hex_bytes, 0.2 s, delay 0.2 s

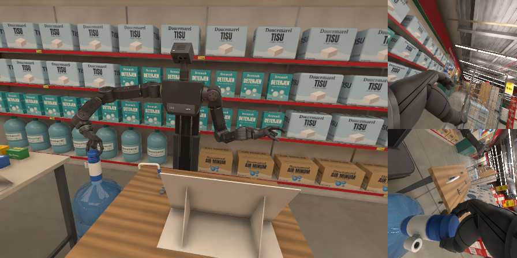R -513 436 872, -6 90 -43, 100 3 -8, 48, tips 12 9 104, 20 69 105, 5 70 104, -9 35 47, -18 35 43. L 478 302 910, 72 17 -67, -65 48 -59, 60, tips 13 -3 105, 20 -76 105, 6 -76 106, -8 -34 55, -17 -32 50. Base. Camera 574, 1 30 95, 100 -5 0

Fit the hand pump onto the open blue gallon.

8008008008008008009797DA6F389881388582E80B88D8378008008008008008008017FC7F9800800800413800800800800800800800800800800800800800800800800800800
